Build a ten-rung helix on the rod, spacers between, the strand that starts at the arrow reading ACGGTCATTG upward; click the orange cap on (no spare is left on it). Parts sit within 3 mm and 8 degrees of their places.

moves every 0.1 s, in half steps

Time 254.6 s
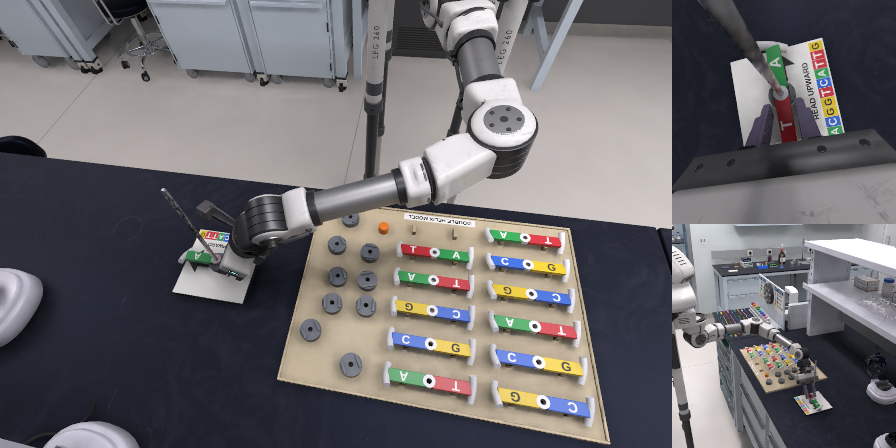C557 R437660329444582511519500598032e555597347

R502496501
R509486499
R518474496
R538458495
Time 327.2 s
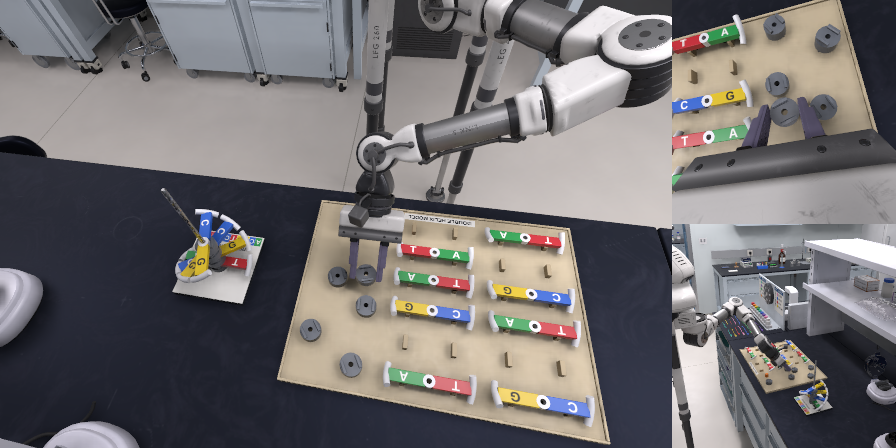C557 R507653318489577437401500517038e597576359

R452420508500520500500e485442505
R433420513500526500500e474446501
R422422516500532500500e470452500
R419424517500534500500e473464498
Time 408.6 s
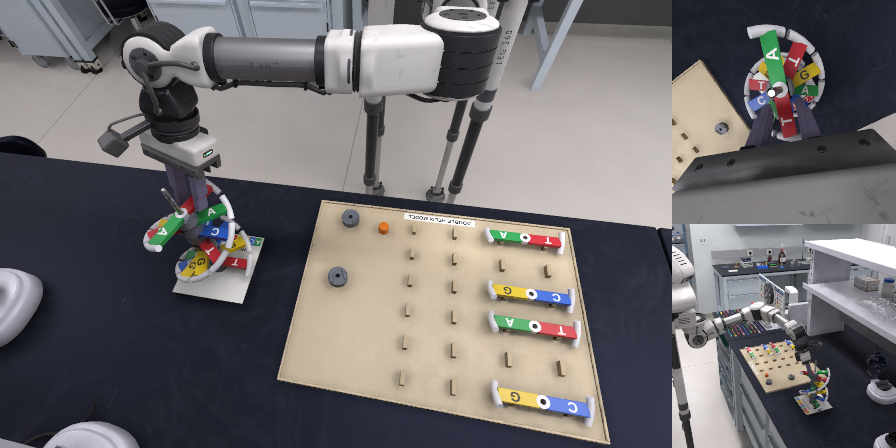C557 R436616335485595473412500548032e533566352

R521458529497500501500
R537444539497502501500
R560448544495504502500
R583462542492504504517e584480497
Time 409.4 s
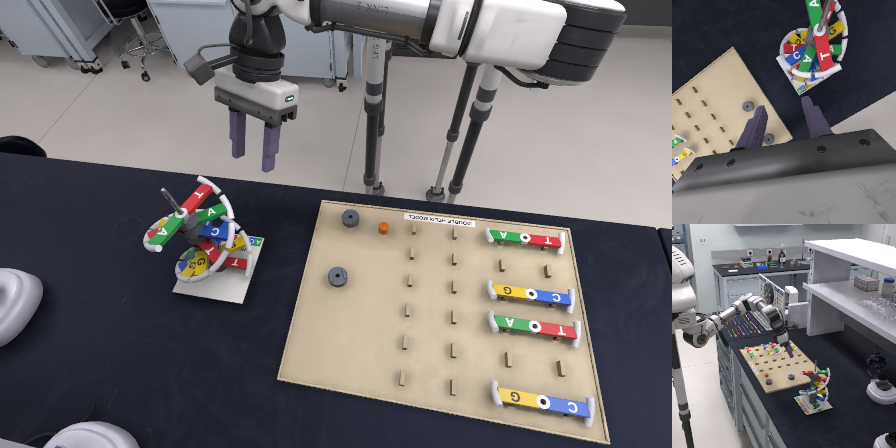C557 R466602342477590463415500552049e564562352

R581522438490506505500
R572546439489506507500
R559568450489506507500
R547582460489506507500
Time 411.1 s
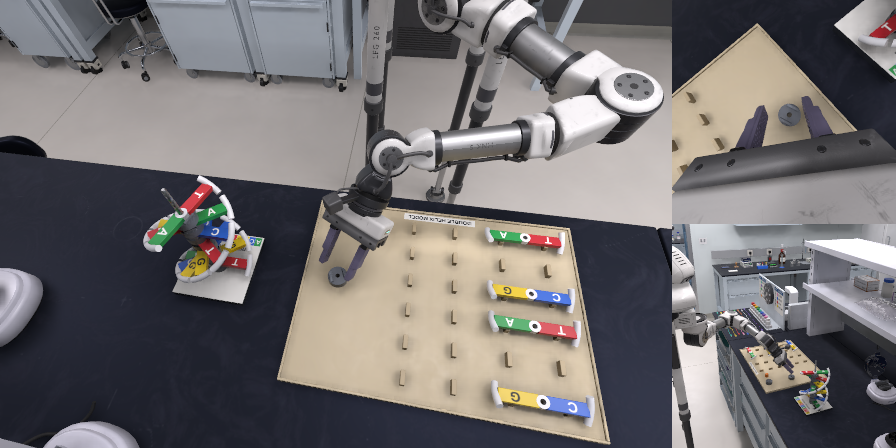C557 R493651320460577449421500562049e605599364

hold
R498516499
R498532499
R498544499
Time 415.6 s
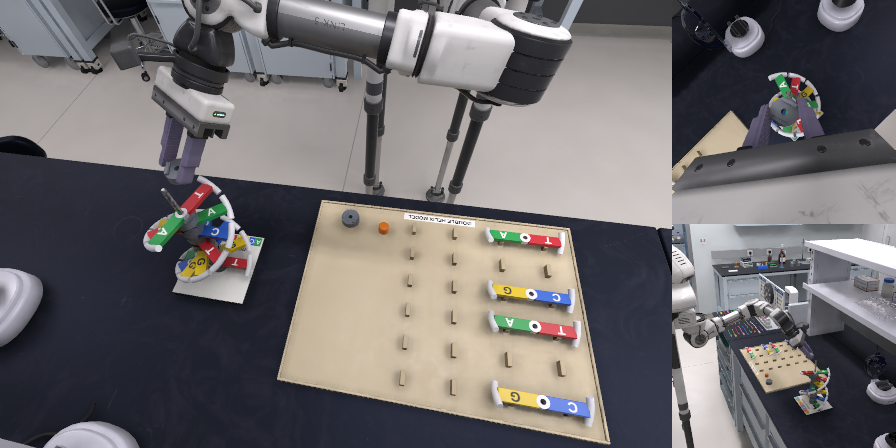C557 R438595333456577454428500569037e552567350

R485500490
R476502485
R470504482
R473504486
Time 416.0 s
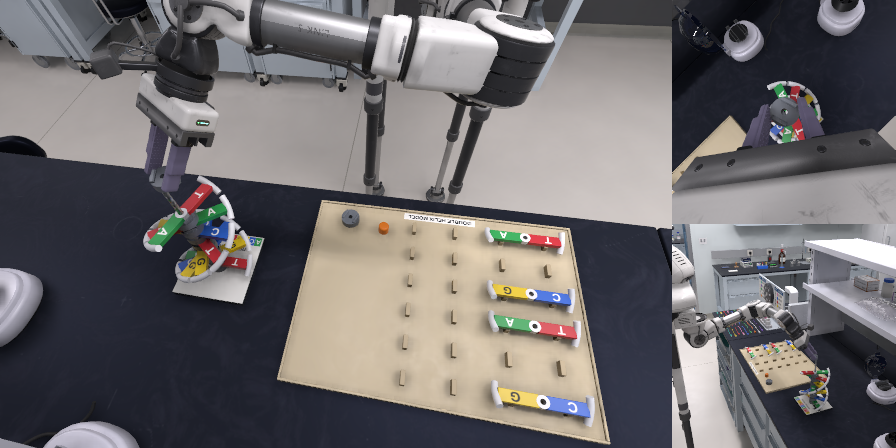C557 R434596330456577454428500569037e547567350

R483504489
R491508495
R499512497
R500514500
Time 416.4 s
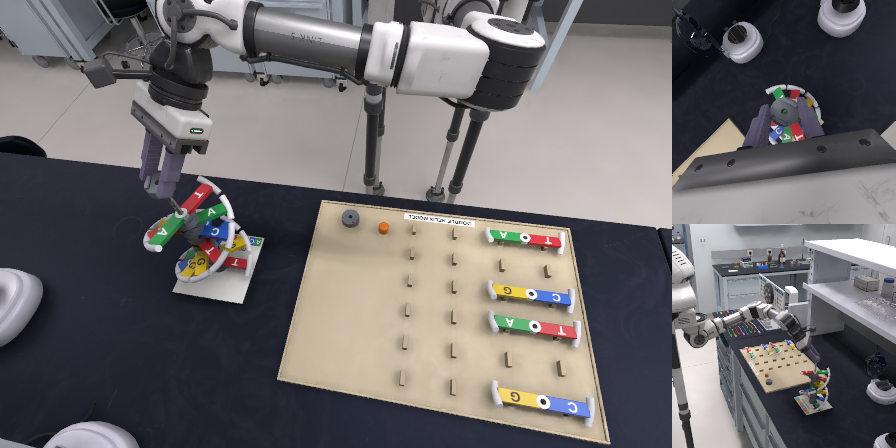C557 R431598328456577454428500569037e545568350

R500516500
R500524500
R500532500
R500544500
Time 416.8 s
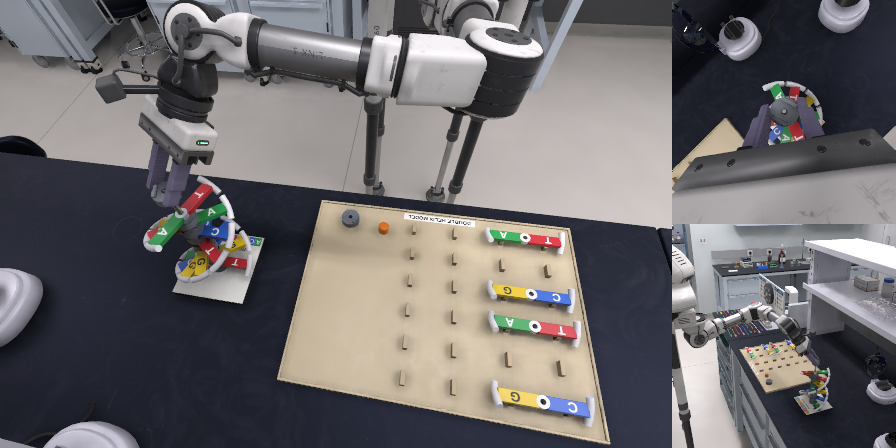C557 R431603328456577454428500569037e546570349

R500552500
R500548500
R502538501
R502526501
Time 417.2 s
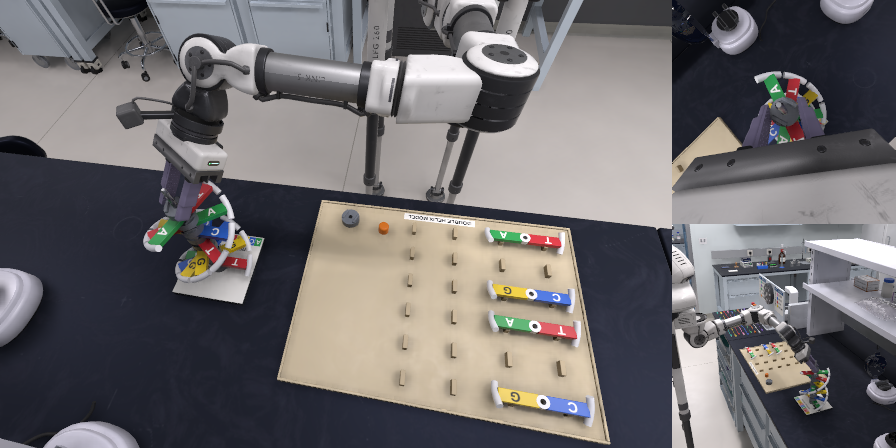C557 R431613328455577454428500569037e546575348

R500516500
R500508500
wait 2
R500504500
R501500498500500500512
hold
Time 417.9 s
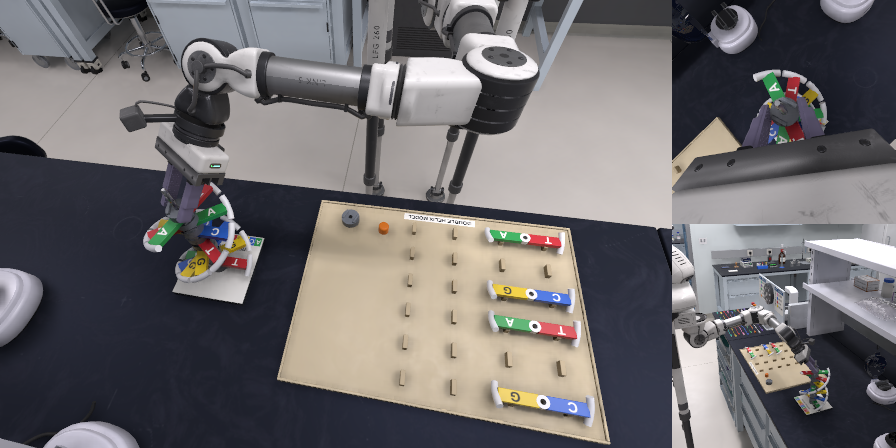C557 R431614328455576453428500569037e547576348

hold
hold
R501498503
R505488508
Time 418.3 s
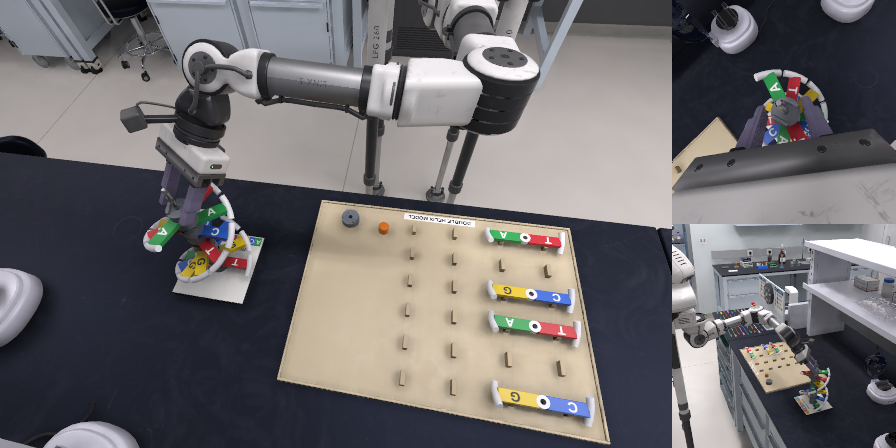C557 R431614328455576453428500569049e547576348

R514474514
R530458522
R548450525503504499500
R577462518503510497500
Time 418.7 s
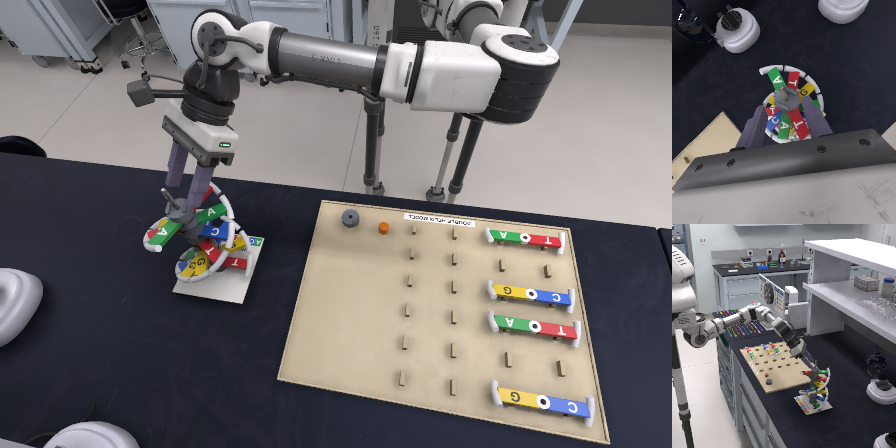C557 R438606333455577454429500570049e553572348

R597484504505516493485
R603498476505520493500
R600502456505520493500
R599510447505520493500
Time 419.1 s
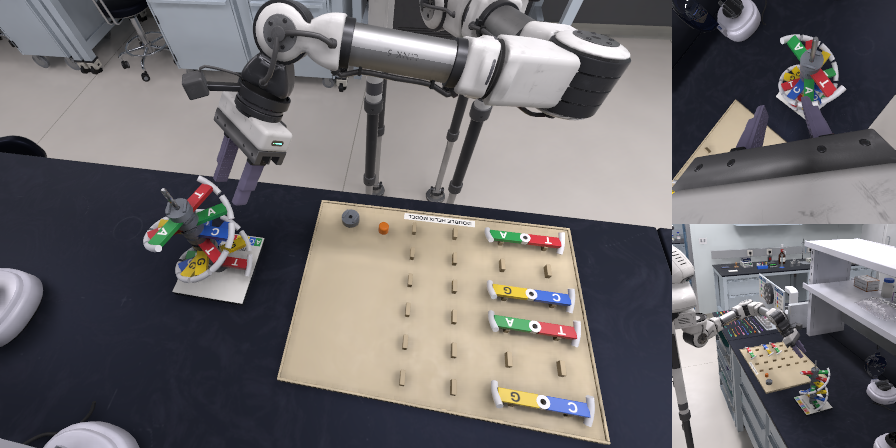C557 R459604329453580463439500579041e574574351

R596520448505520493500
R598530455505520493500
R601534465505520493500
R603538470505520493500
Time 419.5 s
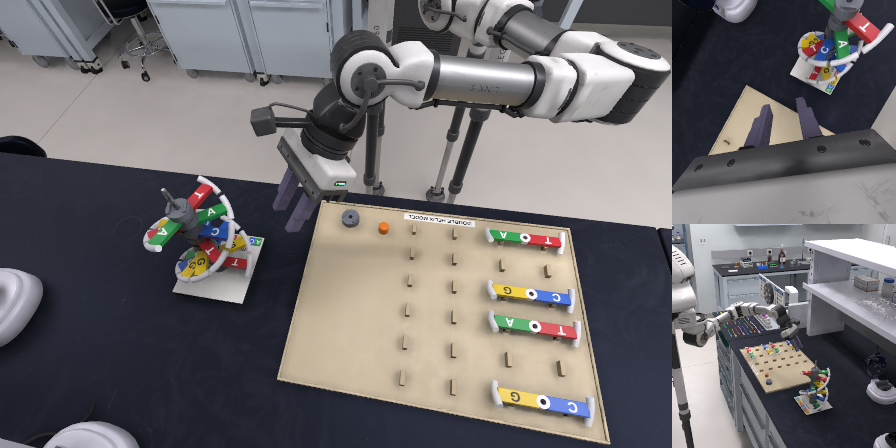C557 R480609320451583473452500587034e593583357

R604540473503520491500
R603540475503520491500
R602540474503520493500
R602542474503518493500
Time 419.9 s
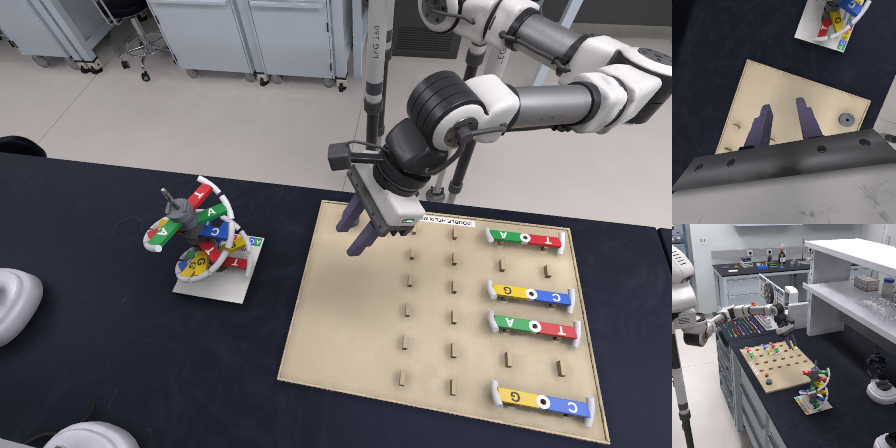C557 R500617316452586482464500593034e607591365

R603540475501518492500
R604540473501520492500
R602540472503520493500
R602540472502520490500e527524529
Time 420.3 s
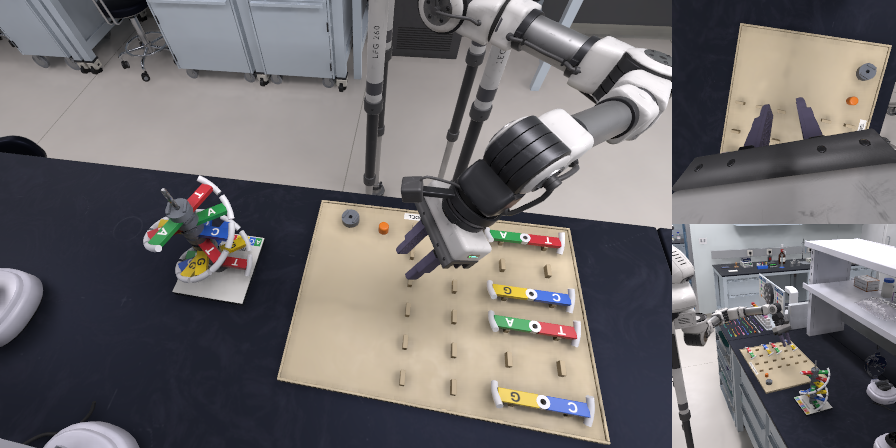C557 R525627310455589491479500598034e616596373

R603540475502520490500
R603540475501518492500
R604540473501518492500
R604540473499520491500
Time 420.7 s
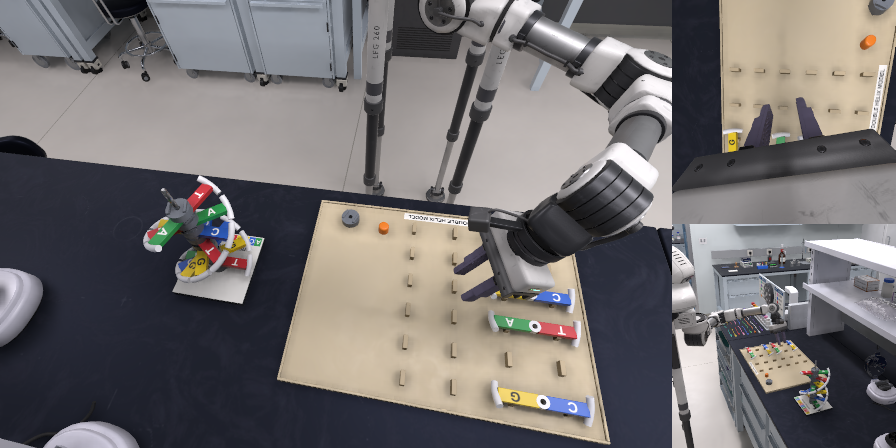C557 R548635304459591498494500600034e621600378

R604540473499520491500
R604540473499520491500
R602538472499518491500
R593536475499516491500
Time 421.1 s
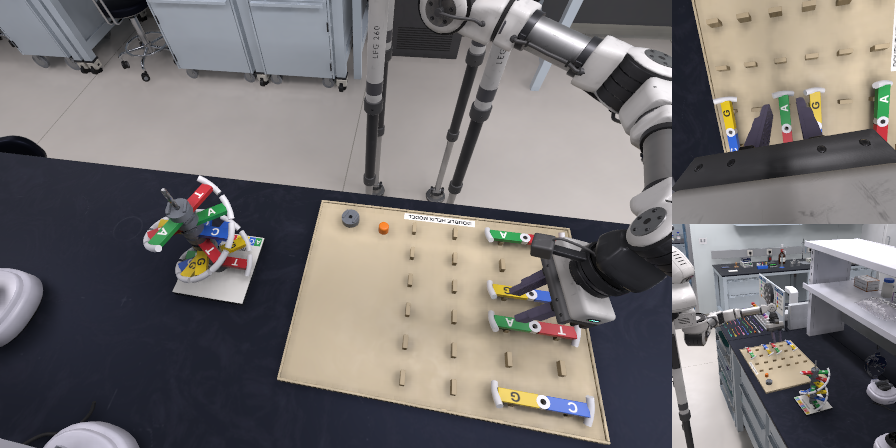C557 R570644299465594503509500600034e622601380

R580530479498516493500
R559522484498512493500
R538514489500506496500
R522508493499504497500
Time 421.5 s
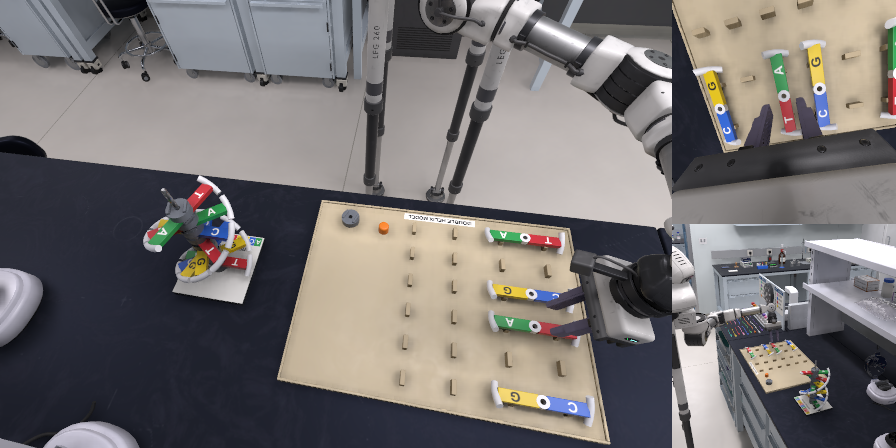C557 R584649296469595506517500599034e622601380

R512506496
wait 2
R500500500
hold
R500502500
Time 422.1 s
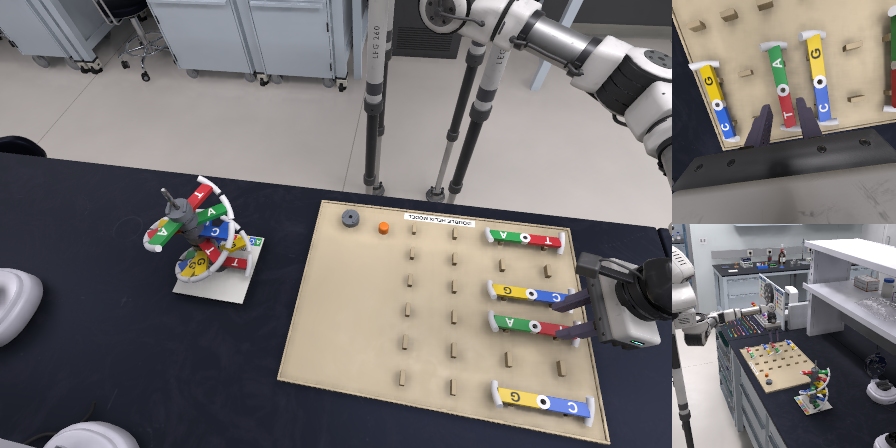C557 R586650295469595505518500598034e621601380

R500514500
R500530500
R500544500
R500548500
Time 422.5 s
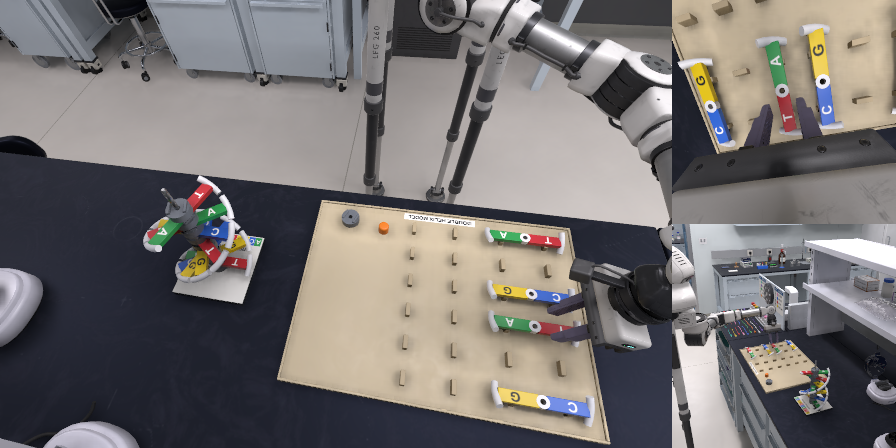C557 R586656295469595505518500598034e621604380

R502538501
R500522500
R500510500
hold
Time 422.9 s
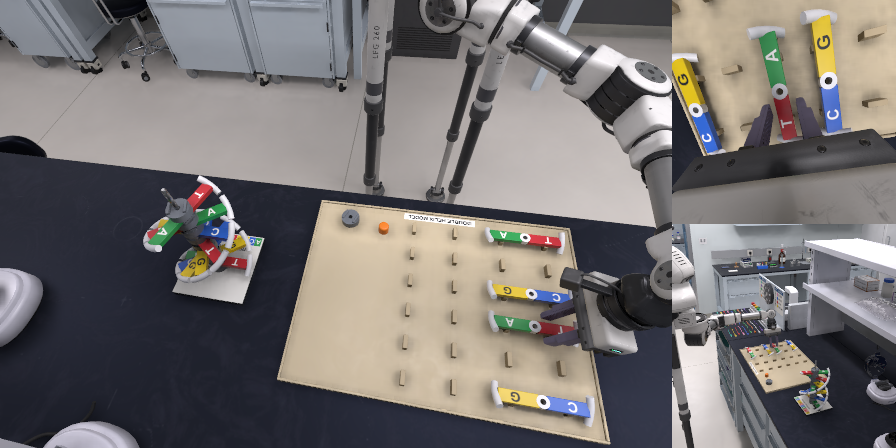C557 R586661295469595505518500598034e621606380

hold
R500498500500500500478
hold
hold
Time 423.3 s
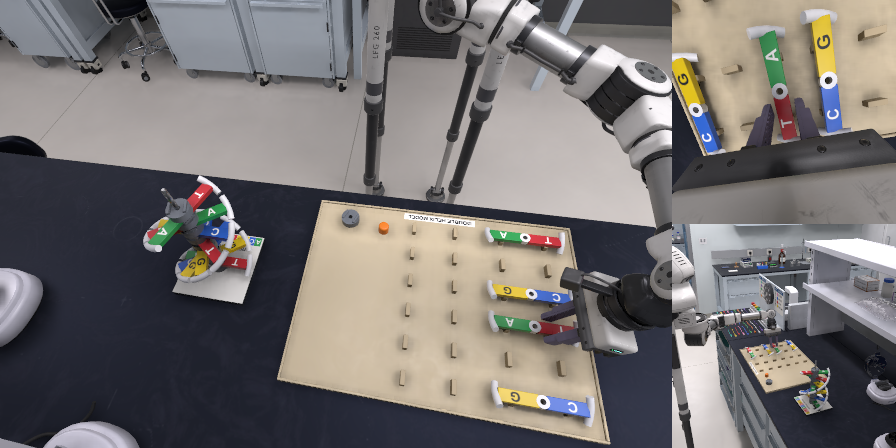C557 R586661295469595505518500598023e621606380

hold
hold
hold
hold
R500500500500500500504
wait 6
R500486500500500500490
R497468501
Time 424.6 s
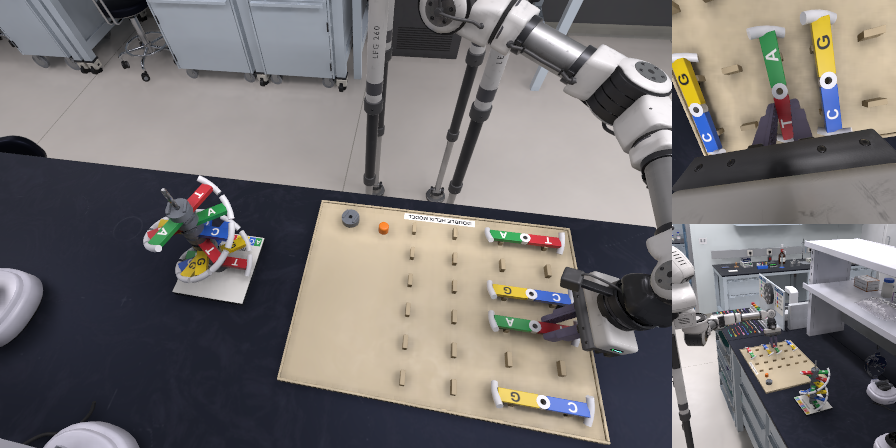C557 R586661295469595505518500598019e621606380

R490444503500496500500
R478428507500492500500
R449428515500482500500
R421438524502472501500
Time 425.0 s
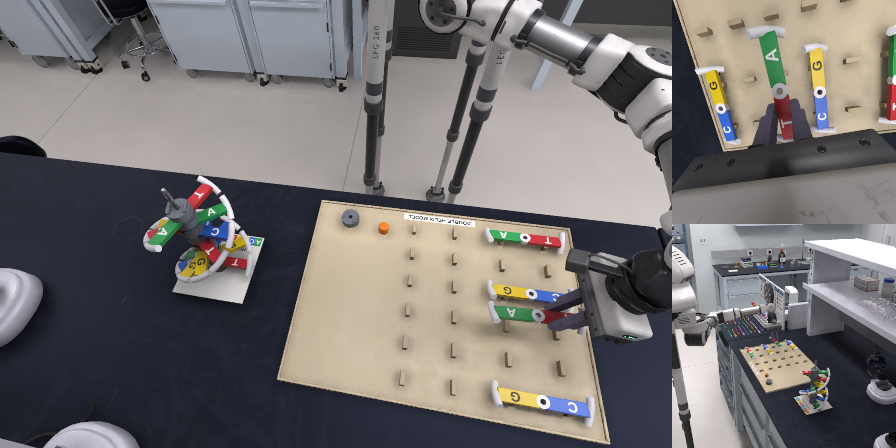C557 R580647297469595503511501599019e623600381

R404450528502466501500e503492503
R400456529502464501500
R399460531499464502500
R399460531499464502500
